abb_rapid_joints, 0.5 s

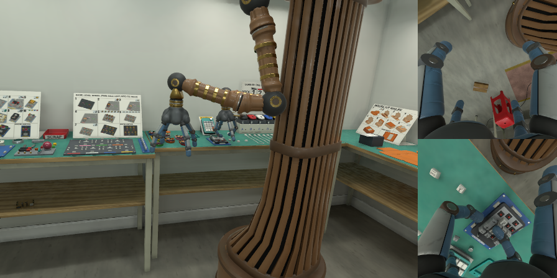R joints 15 6 -41 90 1 -98 -43, 529 -72 824, -3 -8 -100, 35 93 -9, 36, tips 0 -25 163, 140 0 163, 0 31 169, -145 0 158. L joints 11 -25 41 124 17 -104 45, 200 538 915, 0 0 -100, 0 -100 0, 195, tips 0 110 179, 110 0 179, 0 -110 179, -110 0 179. Torso joints 580. Base. Camera -856 1211 1276, 75 -62 -25, -62 -78 7
T_ROB_R: MoveAbsJ [14.7,6.3,-41.3,89.7,0.9,-98.0,-43.0], vmax, fine, tool0;
T_ROB_R: g_MoveTo 36.0;
T_ROB_R: Set_thumb [0.0,-24.7,162.5];
T_ROB_R: Set_index [140.0,0.0,162.8];
T_ROB_R: Set_middle [-0.3,30.9,168.9];
T_ROB_R: Set_ring [-145.1,0.0,158.5];
T_ROB_L: MoveAbsJ [10.8,-25.0,41.2,123.6,16.6,-103.7,44.8], vmax, fine, tool0;
T_ROB_L: g_MoveTo 195.4;
T_ROB_L: Set_thumb [0.0,109.8,178.8];
T_ROB_L: Set_index [109.8,0.0,178.8];
T_ROB_L: Set_middle [0.0,-109.8,178.8];
T_ROB_L: Set_ring [-109.8,0.0,178.8];
Set_torso [580.0];
Set_base [0.0,0.0,0.0];

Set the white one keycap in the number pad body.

T_ROB_R: MoveAbsJ [23.3,-4.1,-33.0,98.2,-3.0,-95.0,-54.2], vmax, fine, tool0;
T_ROB_R: g_MoveTo 31.0;
T_ROB_R: Set_thumb [0.0,-24.8,162.5];
T_ROB_R: Set_index [146.5,0.0,157.3];
T_ROB_R: Set_middle [-0.3,25.2,162.6];
T_ROB_R: Set_ring [-146.4,0.0,157.9];
T_ROB_L: MoveAbsJ [10.8,-24.9,41.2,123.5,16.5,-103.6,44.8], vmax, fine, tool0;
Set_base [0.0,0.1,0.0];
